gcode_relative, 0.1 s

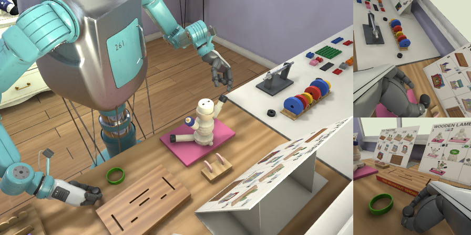R 204 -398 756, 16 60 -79, 97 -26 0, 12, tips 15 27 124, 15 65 125, 7 43 70. L 481 56 936, 34 -83 -44, -62 -55 56, 27, tips 15 -18 124, 15 -76 125, 7 -43 74. Base. Camera 612 -671 1460, -29 67 -68, 92 38 -2

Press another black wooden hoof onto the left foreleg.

T1 G91 G1 X0.0 Y0.0 Z0.0 A0.0 B0.0 C0.0 S0.0
T1 M100 (middle) 0.1 0.1 -1.8
T2 G91 G1 X0.0 Y0.0 Z0.0 A0.0 B0.0 C0.0 S27.0
